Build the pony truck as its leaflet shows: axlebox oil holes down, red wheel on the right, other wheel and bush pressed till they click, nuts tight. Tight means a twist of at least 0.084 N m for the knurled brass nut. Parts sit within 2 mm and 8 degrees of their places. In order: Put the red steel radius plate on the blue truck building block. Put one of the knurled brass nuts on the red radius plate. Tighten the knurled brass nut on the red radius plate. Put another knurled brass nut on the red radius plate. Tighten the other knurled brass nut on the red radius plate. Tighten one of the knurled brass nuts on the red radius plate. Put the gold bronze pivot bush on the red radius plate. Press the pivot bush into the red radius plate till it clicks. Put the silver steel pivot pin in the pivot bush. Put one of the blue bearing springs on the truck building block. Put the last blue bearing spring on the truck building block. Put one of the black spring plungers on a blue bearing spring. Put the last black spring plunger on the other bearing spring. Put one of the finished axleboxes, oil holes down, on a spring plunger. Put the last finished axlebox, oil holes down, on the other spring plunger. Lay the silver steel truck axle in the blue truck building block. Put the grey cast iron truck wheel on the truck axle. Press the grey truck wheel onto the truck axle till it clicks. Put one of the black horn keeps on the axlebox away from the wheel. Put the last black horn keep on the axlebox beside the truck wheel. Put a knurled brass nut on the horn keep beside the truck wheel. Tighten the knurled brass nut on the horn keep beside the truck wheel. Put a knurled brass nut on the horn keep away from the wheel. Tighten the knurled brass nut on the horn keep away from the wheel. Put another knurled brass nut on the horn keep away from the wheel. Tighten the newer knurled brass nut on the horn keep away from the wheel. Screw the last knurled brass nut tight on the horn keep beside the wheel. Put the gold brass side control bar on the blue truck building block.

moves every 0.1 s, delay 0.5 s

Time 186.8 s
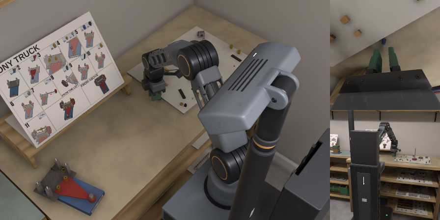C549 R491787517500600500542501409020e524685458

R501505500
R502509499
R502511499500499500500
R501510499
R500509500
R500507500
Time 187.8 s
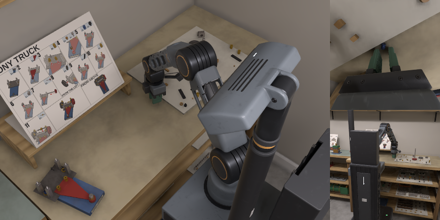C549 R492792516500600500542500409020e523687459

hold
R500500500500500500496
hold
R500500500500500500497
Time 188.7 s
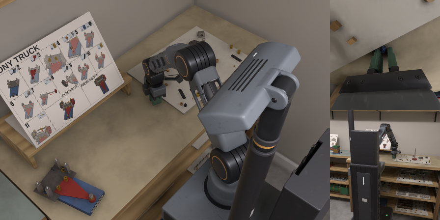C549 R492794516500600500542500409013e523688460

hold
hold
R500498500
R500496500
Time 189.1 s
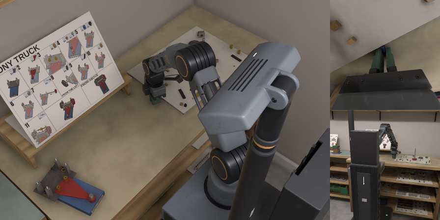C549 R492794516500600500542500409010e523688460

R499491499500500502500
R497487498498500504500
R493485494495499509500
R489486491491498514500
R485488486488498519500
R481491484487498523500
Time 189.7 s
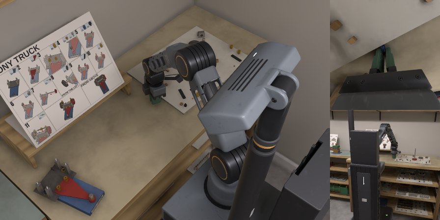C549 R492793516500600500542500409009e523688460

R478494484487498524500
R477496484487497525500
R476497484486498525500
R477498484486498525500
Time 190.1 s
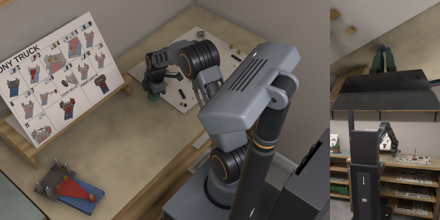C549 R489787514488599493543499410009e526685459

R477499485487498525500
R477500486487498525500
R478501488489499523500
R480502489491499519500
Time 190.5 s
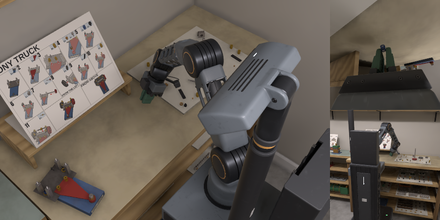C549 R481784507457587475547498412009e528686461

R485504492494499512500
R490505495496500506500
R495506498498500503500
R498507499
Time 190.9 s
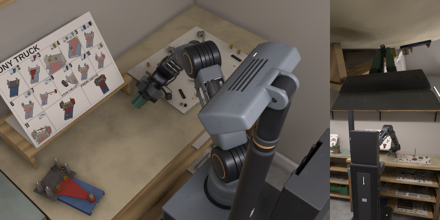C549 R471784501432561460550499413009e528693467

R500506500
R500504500
hold
R500501500
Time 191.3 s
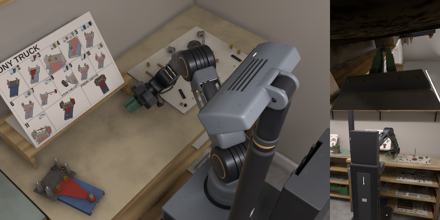C549 R464785498422542454551501414009e525699470

hold
hold
R500500500500500500510
hold
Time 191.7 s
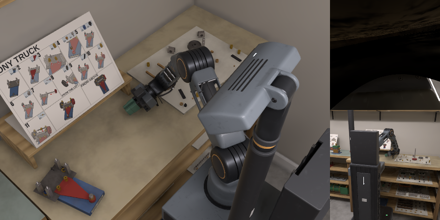C549 R464787498422541454551500414009e524701471

hold
hold
hold
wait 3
R503499501
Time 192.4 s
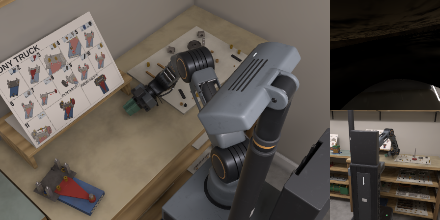C549 R464788498422541454551501414019e524702471

R506497503
R509495506
R511494507
R510494506
R507496504
R504498502
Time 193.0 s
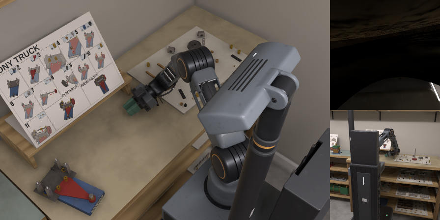C549 R464787498422541454551501414019e524701471

R501499501
hold
hold
hold
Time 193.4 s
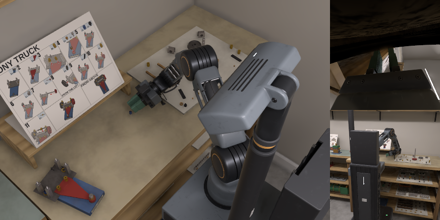C549 R468785500421541454551501414019e527700472

R500498500503500499500
R501496499506499496507
R501494499512497493500
R502494499517496489500
R502493501521494487500
R502492501523493485500
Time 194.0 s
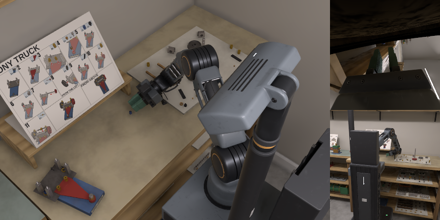C549 R469785501422541454551501414019e528700472

R501492502524492484500
R501491503524492484500
R501491504524491484500
R501491504523491483500
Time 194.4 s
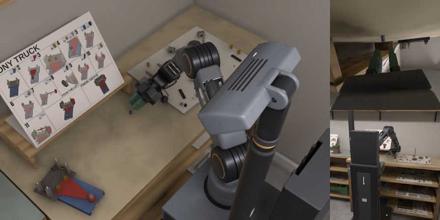C549 R470783501428556459554509417024e528693467

R500491504523491483500
R500490505523490483500
R500490505521490484500
R500491505520491484500
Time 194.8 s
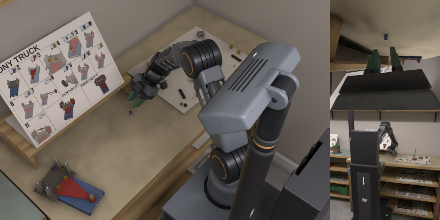C549 R470779501447581475567522429026e526683457

R500492505519492485500
R499491505519492485500
R499491505519492484500
R498492506518492484500
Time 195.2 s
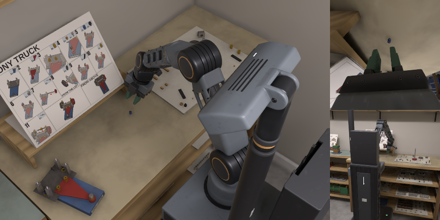C549 R470775503471596500581525448026e524677448

R498495506517492485500
R498499505515493487500
R498503503511496490500
R499505502506498494500
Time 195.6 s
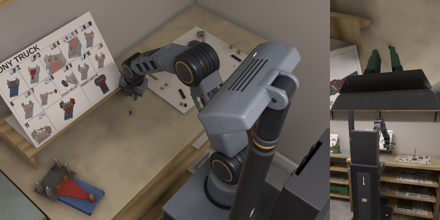C549 R470771505491596525592518465026e522675442

hold
R500501501
hold
hold
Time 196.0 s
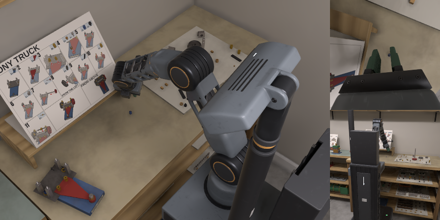C549 R469769507506588547598505478026e517675438

hold
R500503498
R500507496
R499515493
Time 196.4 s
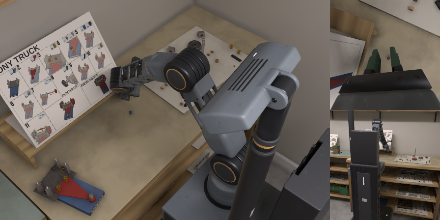C549 R469770508510585552598501480026e515677439

R498522492
R498526493
R499527495
R500521497
